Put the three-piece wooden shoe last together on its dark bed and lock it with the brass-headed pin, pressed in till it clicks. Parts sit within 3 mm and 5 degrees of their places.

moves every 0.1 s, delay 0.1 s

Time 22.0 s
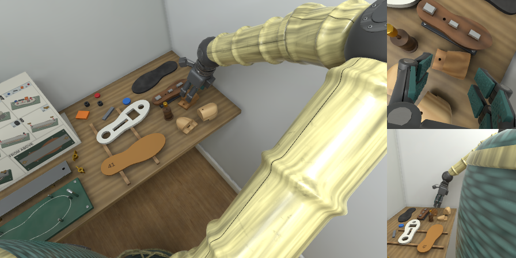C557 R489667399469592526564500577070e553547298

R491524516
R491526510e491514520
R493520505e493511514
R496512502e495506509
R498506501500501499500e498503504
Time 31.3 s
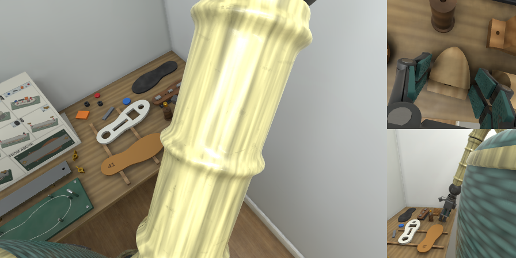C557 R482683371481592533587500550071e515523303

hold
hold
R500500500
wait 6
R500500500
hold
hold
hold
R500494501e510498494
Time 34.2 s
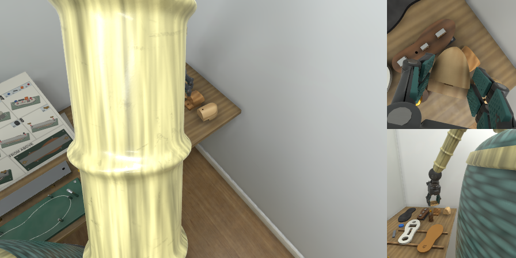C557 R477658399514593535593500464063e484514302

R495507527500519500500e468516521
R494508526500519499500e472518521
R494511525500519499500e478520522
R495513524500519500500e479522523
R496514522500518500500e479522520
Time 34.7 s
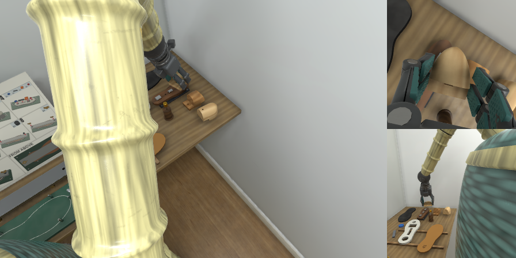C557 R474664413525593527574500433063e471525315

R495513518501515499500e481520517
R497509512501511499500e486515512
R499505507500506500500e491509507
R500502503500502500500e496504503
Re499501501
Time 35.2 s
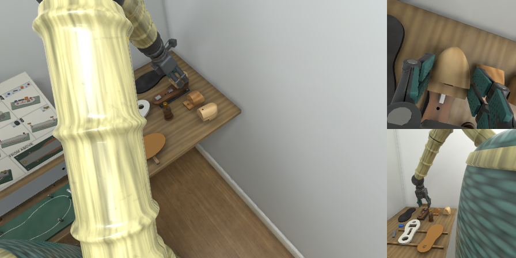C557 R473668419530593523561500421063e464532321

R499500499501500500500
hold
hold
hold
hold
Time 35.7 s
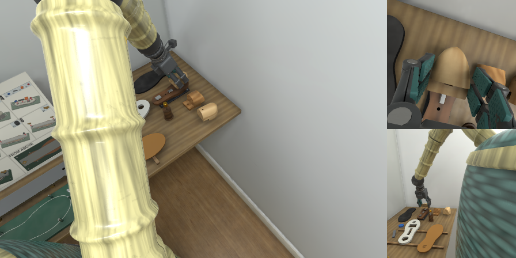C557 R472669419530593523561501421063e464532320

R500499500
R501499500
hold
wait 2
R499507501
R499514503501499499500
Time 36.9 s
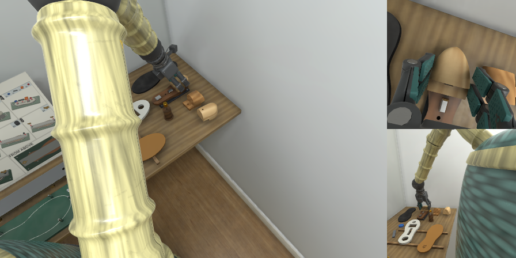C557 R472675420530592525561502421063e461536323

hold
hold
R500502500499500500514
hold
R500502500
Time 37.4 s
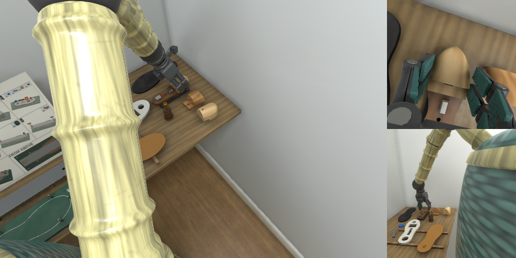C557 R473676420530592525561502421071e461536324

hold
hold
hold
hold
R500493500
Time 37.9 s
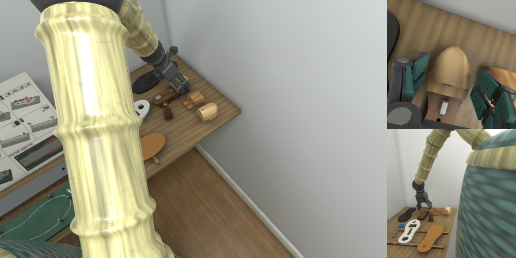C557 R473676420530592525561502421078e461536324

R500485497500500501500
R504477486498500505500e531479486
R509475474496500511500
R514482466493500514500
R515493461489500514494
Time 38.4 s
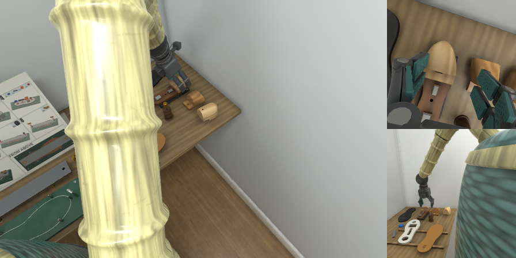C557 R476666410517596520561505421078e481526316

R512501465487500513500
R509503472487501511488
R507504479489501508500e543511498
R504504486493500505500
R502502493
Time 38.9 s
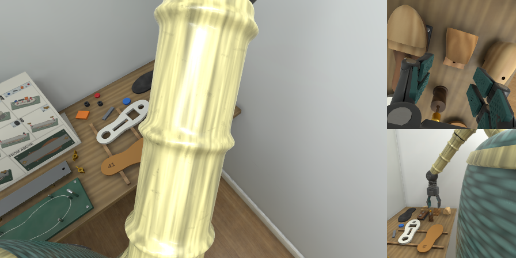C557 R481668397501600501560501420066e507529312

R500500497498500501500
hold
hold
R499514501
R498527500
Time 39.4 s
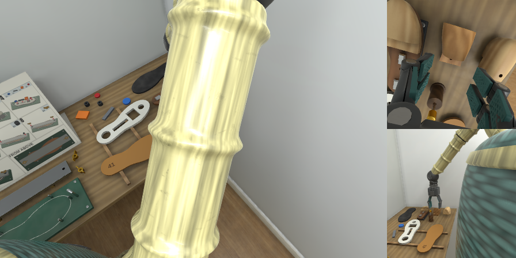C557 R481670396500600500560500420066e508530314

R498533500
R499531500501499500500e498516515
R500523499e500513511
R500514499500500500500e499509507
R500506500e499504503
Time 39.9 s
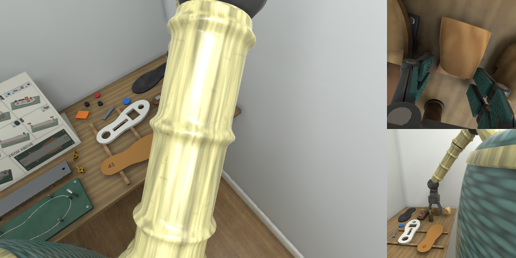C557 R481684396500600500561500421066e506538320

R499502500e500501501
hold
R500500500500500500466
hold
hold
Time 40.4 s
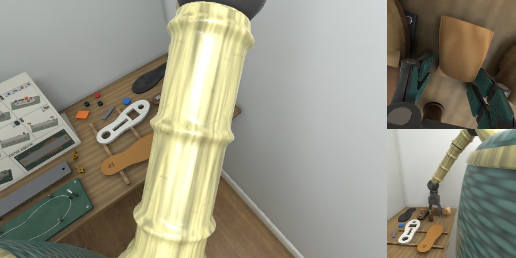C557 R481685396500600500561500421066e506538321

hold
hold
hold
hold
hold
hold
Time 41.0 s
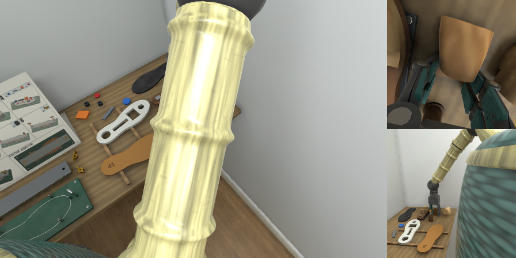C557 R481685396500600500561500421047e506538321

hold
R500493500
R499485500
R494472502
R487464505
R473468512499500500500e489490495
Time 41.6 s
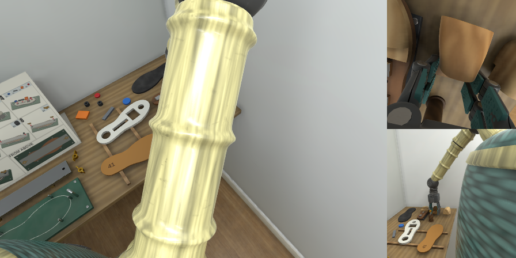C557 R479676397500600500561500421047e505532317

R460479517
R456492519499499501500
R459500518499499501500
R471503512
R483504507
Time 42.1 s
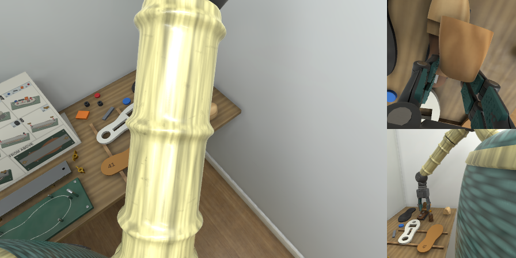C557 R459669405499600497562498421047e493535322

R493502503
hold
hold
R501507500501501500500e502504503
R503515502502501499500e500508506
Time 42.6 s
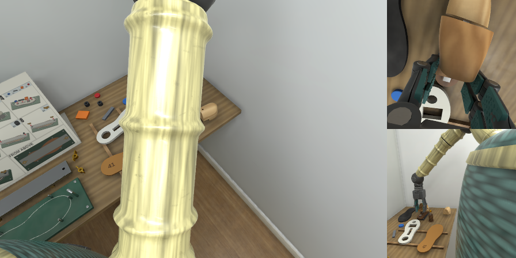C557 R456670407499600498561499421047e492537323

R503517502e497508506
R502512501e497506505
R501508500e498505504
R500507500e500505504
R500505500
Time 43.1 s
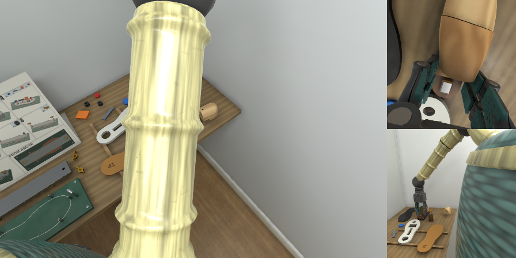C557 R457678407499600499561500421047e491540326

hold
hold
R500502500500500500515
hold
hold
hold
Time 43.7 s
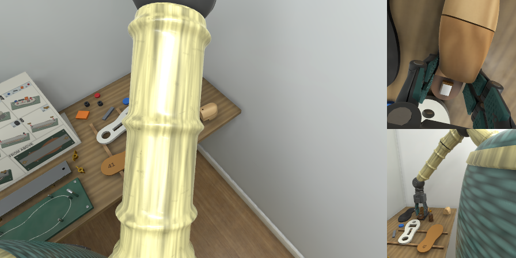C557 R457679407499600499561500421062e491540326

hold
hold
R500500500
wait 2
R500490500
R500479500
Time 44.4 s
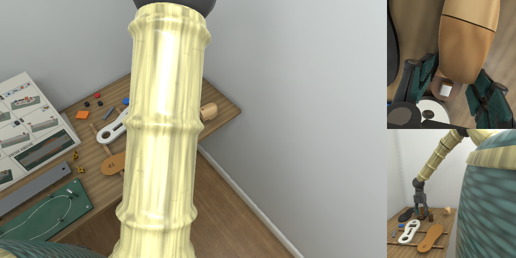C557 R457678407499600499561500421062e491539325

R502464498
R507457495501500499500
R520466488506501495500e500468472
R533483480511502492500
R538494477515503491500
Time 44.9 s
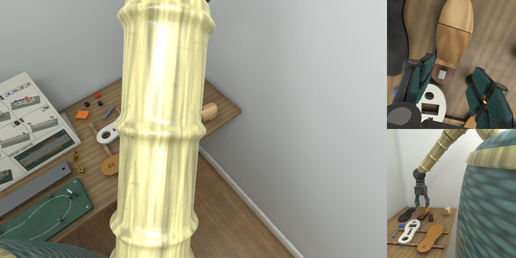C557 R464661404504600506560502420062e491524312

R539499477516503491504
R541502475511503490500
R545505474506504489504
R548508474500505489500e473495495
R546509475496505490500
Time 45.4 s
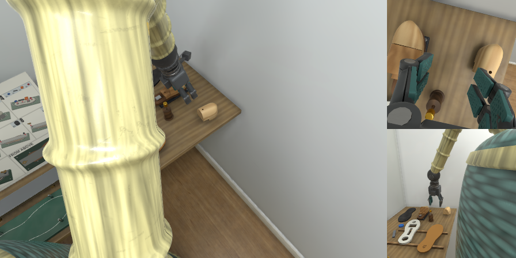C557 R487662390522594525556508418068e474514302

R536509482497503492500
R524508489499502494500
R510504495
hold
hold
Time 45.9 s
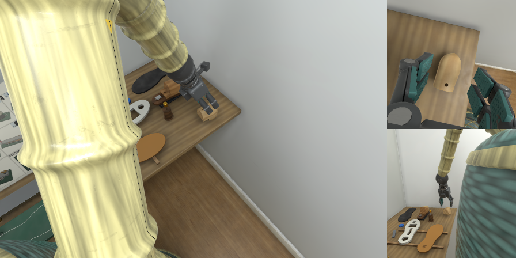C557 R501665383533592521553501415068e469515303

R500500500
hold
R499500500
hold
hold
hold
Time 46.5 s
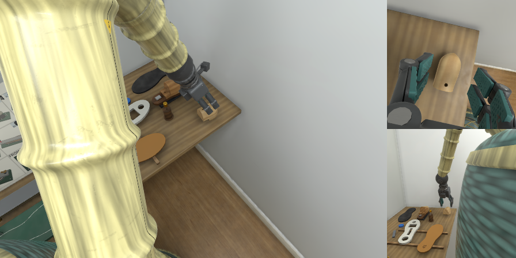C557 R501665383533592520553500415068e468515303

R501507502
R504515504
R507526506
R510532507
R510529507
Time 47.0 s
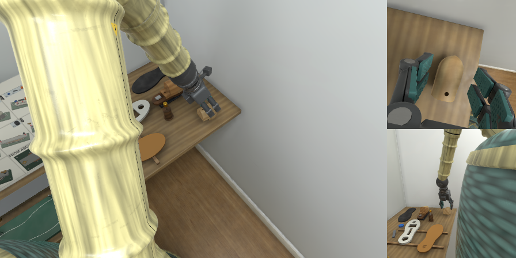C557 R503676386533592520553500415068e467522312

R508521505
R505513502
R502507501
hold
R500500500
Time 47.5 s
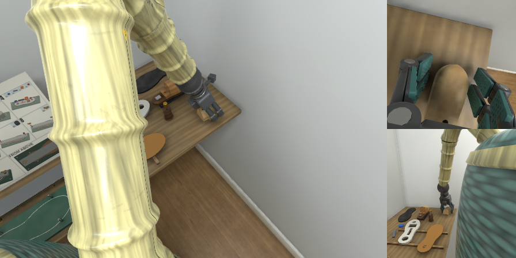C557 R506683387533592520553500415068e467527317

R500500499500500499466
hold
hold
hold
hold
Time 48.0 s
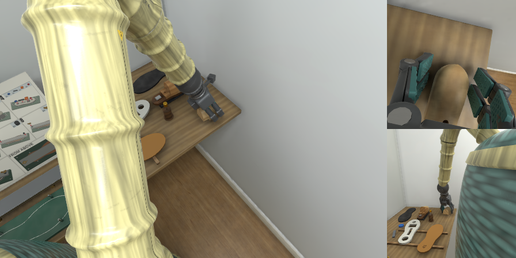C557 R506683387533592520553500415066e465528317

hold
hold
hold
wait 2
R500493500e509494495
R499485501500499500500e512488490
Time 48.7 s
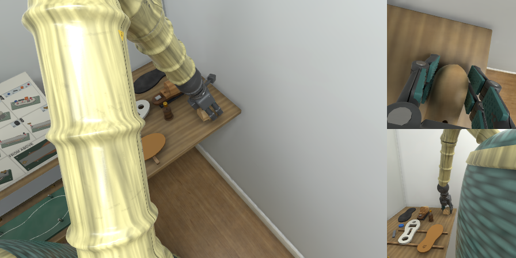C557 R506682387533592520553500415049e467527316

R498476501500493501500e516482483
R498471501500487501500e521478478
R497473501500483501500e526479477
R497479501500482501500e528483480
R496483501500481500500e530486482
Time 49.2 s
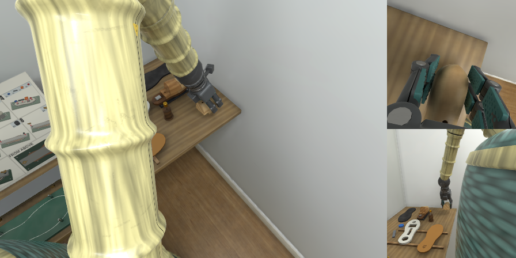C557 R505670388528592527569500427049e478517306

R495483502500480500500e533487482
R494483502500480501500e535490482
R494483502500481501500e539492481
R493484502500481501500
R493484503500481501500
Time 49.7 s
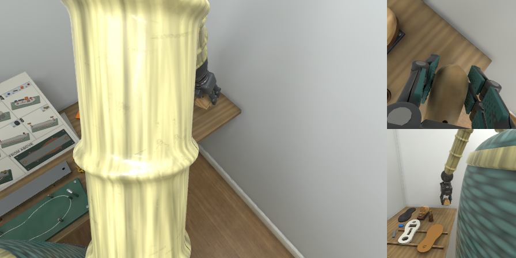C557 R502661388517592535590500457049e497512296

R491485503500481501500
R490486503500481501500
R489486503500481500500
R488486503500481500500
R487488504500480501500e550517490
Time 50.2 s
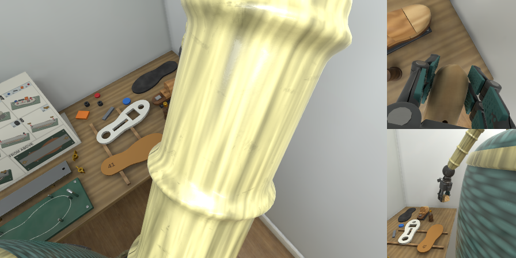C557 R497653390504592538600499492049e521514288

R486490504500480501500e550521492
R486491504500481501500e543522495
R485492504500481501500e538523498
R483493504500481501500e534525501
R483495505500481501500e530526503
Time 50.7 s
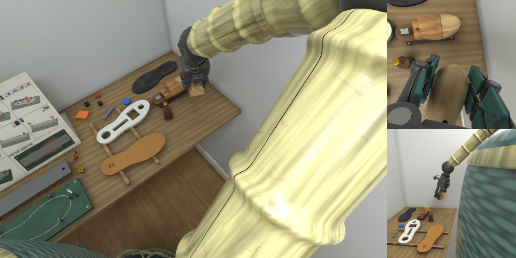C557 R489647392489592537596499529049e543526285

R483497504500481500500e526526506
R483498504500480500500e523526507
R483499505500480501500e519526509
R483501504500481501500e517526511
R483502504501481501500
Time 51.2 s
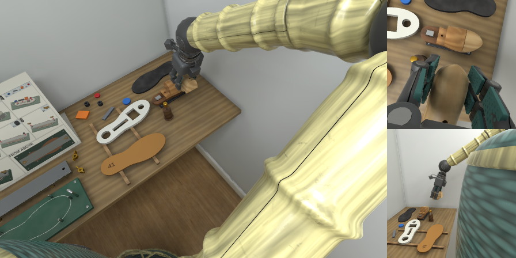C557 R480647395477593530579499561049e554540290

R483503504500481501500
R483503504500481501500
R483504504500481500500
R484506504500481500500
R485506504500481501500
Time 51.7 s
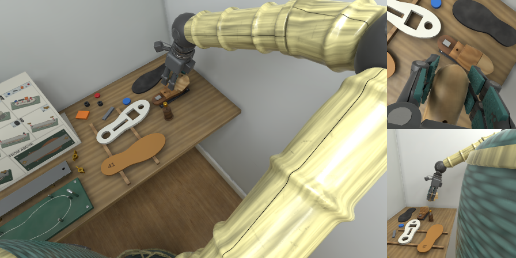C557 R471649397468593520552499586049e558552298

R485507504501481501500e503525516
R485507503501481500500
R486508503500481500500
R485508503500481501500
R486510503500481501500
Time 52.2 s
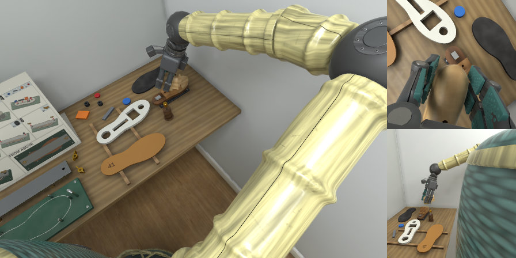C557 R463653399463593507518499598049e557563307

R487510503500481500500
R487510503500481500500
R487511503501481500500e491519517
R488512503501481500500
R489512503500481500500
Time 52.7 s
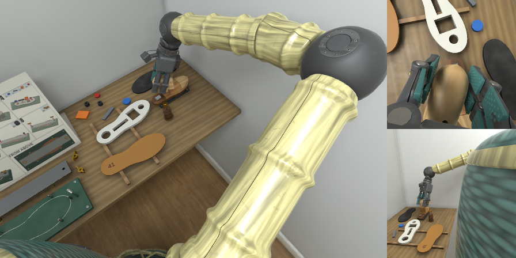C557 R456659401463593494481499598049e551573317

R489512503500481500500
R489512502500481500500
R491512501500482500500
R492511501500484500500
R493509501500488501500e492513510
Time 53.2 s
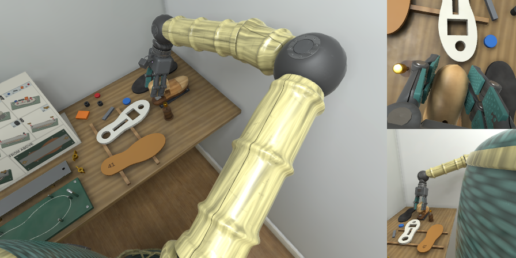C557 R451666402468593481448499585049e544579325

R495507501500493501500
R499503501500497500500
hold
hold
hold
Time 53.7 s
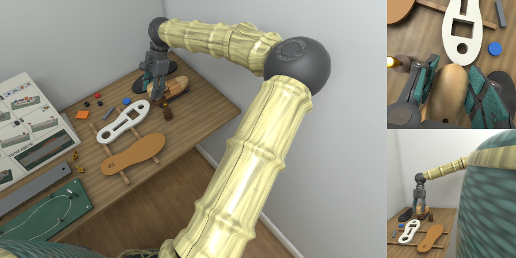C557 R449668402470593478440499580049e542582327

R502507500499500502500
R504514499498500504500
R504516500499500504500
R502512501
R499508500500500500500
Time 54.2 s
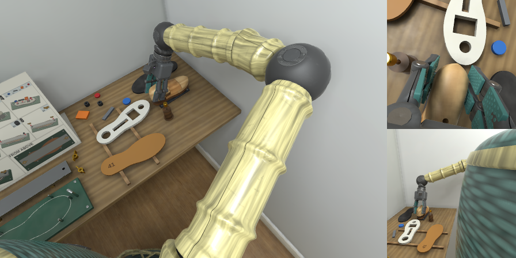C557 R451674403465591477440498580049e544587327

R499506499
R500504500
hold
hold
hold
